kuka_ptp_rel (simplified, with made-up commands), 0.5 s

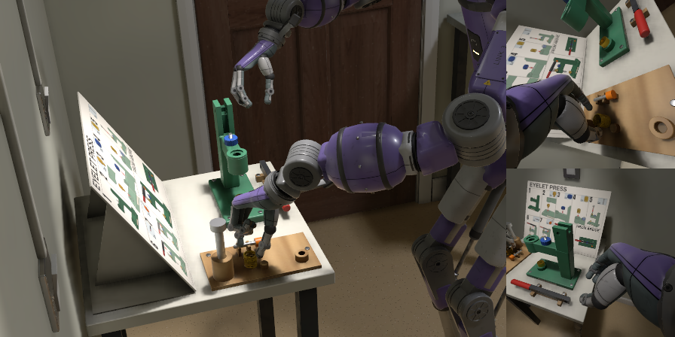R joints 33 58 -22 115 57 -51 43, 472 -212 164, 0 47 -88, 100 0 0, 30, tips 15 25 125, 21 69 125, 4 70 125, -12 70 122. L joints 68 40 -64 74 68 -38 -42, 599 194 54, 29 17 -94, -49 87 0, 23, tips 15 -20 124, 15 -73 125, 6 -44 74, -10 -40 66. Torso joints 470. Base. Camera 832 1398 904, -18 -86 -49, -97 24 -7

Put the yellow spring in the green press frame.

L: PTP_REL {A1 -0.92, A2 -1.33, A3 -0.09, A4 -2.86, A5 1.00, A6 1.68, A7 -2.45}
L: GRIP(12.0)
L: SET_thumb({thumb_x 0.2, thumb_y -4.9, thumb_z 0.1})
L: SET_index({index_x 0.2, index_y 6.2, index_z 0.1})
